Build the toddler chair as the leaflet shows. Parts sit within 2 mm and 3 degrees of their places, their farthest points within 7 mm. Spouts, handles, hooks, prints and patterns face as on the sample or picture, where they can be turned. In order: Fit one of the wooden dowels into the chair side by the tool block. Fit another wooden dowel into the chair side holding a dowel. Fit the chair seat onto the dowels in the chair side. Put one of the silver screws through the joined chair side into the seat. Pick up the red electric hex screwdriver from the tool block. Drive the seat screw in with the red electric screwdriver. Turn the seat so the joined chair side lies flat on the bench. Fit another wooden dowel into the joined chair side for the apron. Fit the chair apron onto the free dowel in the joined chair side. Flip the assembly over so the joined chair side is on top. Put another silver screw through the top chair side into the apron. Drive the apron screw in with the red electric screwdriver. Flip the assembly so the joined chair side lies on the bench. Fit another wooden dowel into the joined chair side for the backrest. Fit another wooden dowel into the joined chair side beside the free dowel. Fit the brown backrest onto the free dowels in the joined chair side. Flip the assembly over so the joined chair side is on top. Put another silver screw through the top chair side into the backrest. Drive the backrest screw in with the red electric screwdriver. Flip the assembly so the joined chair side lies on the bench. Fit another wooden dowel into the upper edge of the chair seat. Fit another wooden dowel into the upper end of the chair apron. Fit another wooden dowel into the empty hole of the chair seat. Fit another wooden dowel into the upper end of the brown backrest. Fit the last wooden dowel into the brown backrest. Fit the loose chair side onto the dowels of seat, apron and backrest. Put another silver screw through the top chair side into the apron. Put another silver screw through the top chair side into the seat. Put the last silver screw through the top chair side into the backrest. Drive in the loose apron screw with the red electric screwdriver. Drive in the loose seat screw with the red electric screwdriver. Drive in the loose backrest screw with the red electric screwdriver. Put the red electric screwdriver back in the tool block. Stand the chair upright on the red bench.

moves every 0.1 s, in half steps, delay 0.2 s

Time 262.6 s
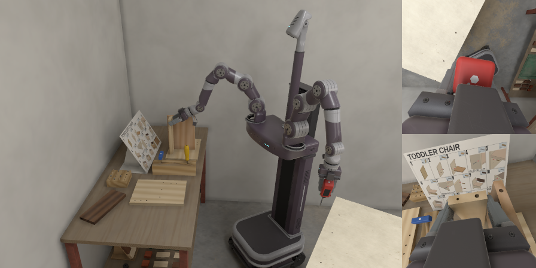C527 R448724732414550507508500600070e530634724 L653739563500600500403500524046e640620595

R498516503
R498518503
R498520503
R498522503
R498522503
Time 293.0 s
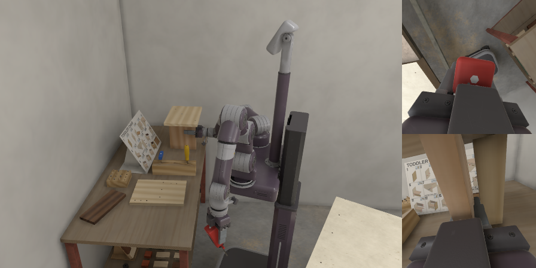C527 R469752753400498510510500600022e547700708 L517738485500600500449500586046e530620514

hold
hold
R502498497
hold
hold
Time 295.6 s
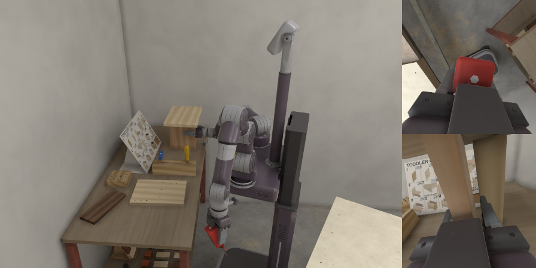C527 R469752753401497510510499599046e546700708 L517739484500600500449500586046e530620514

hold
hold
R511498498
R524498497
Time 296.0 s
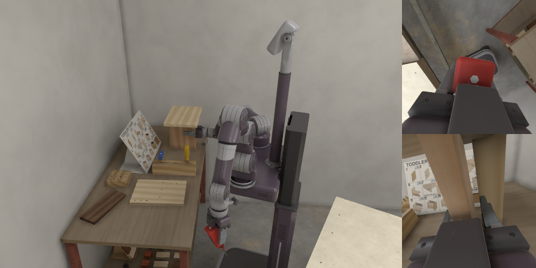C527 R469752754401497510510499599046e547701708 L517739484500600500449500586046e530620514

R544498495
R562500493
R578500492500498500500
R586500490
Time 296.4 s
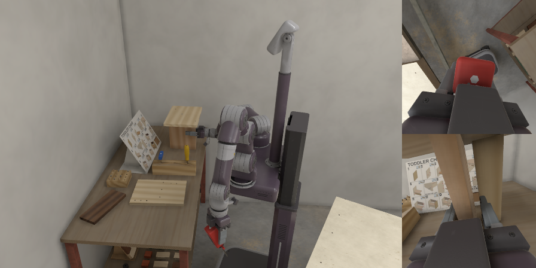C527 R474752753401498511511499599046e549699709 L517739484500600500449500586046e530620514

R587494485
R581482479
R569462469
R557442458
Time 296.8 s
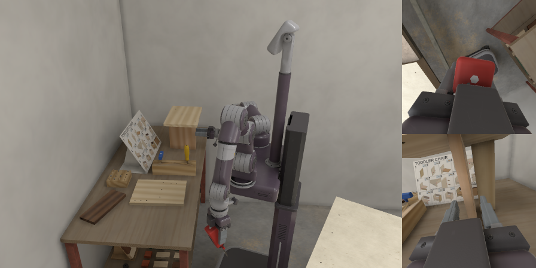C527 R492752751401498510510499599046e559694712 L517739484500600500449500586046e530620514

R545422451
R536408449
R529400457
R522394467
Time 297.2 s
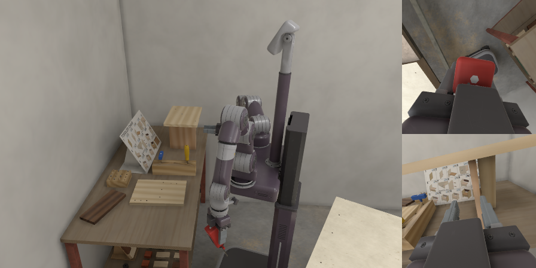C527 R505740742401498511511499599046e567678711 L517739484500600500449500586046e530620514

R512390479
R502388494e505404467 Le500498500
R492388512
R482392527
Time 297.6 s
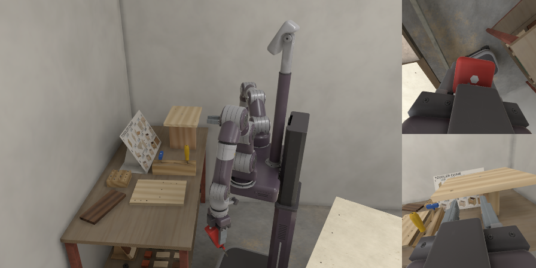C527 R510718735401498511511499599046e571655704 L517739484500600500449500586046e530620514

R475398538
R469402547
R471414548
R474428543
